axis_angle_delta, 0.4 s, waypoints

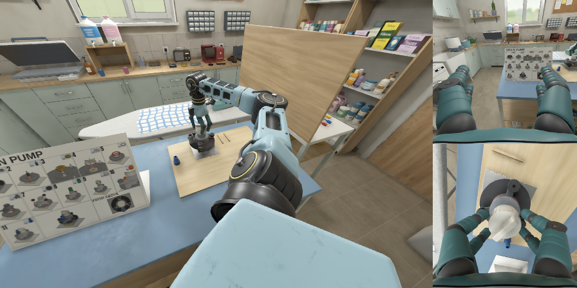R 403 -581 999, 0 0 -100, -91 42 0, 50, tips 19 -33 131, 19 33 131, -19 34 131, -19 -33 131. L 369 362 1201, 78 -63 -7, -63 -77 -6, 112, tips 19 66 131, 19 -66 131, -19 -66 131, -19 66 131. Base. Head -65 42. Camera 87 -77 1423, 31 -67 -67, -91 -42 0

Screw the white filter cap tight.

right position: 0.0 0.0 -0.1; rotation: 0.00 0.00 1.00 62.2; gripper: 4.9; index: 0.0 0.0 0.0; middle: 0.0 0.0 0.0; ring: 0.0 0.0 0.0
left position: 0.0 0.0 0.0; rotation: -0.53 -0.85 0.04 0.1
